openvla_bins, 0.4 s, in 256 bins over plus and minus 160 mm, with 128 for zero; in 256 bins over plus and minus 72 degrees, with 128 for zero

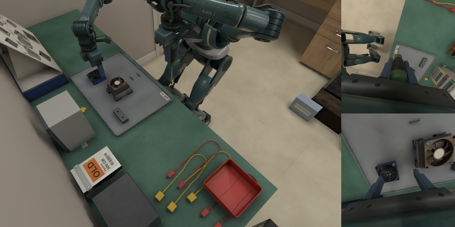R -343 -208 995, 1 59 81, 65 61 -45, 80. L 3 -209 771, -1 57 82, -71 58 -41, 29. Base. Camera 778, -1 -58 -82

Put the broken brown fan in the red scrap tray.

183 151 97 128 128 128 195 128 128 128 128 128 128 1 128 128 128
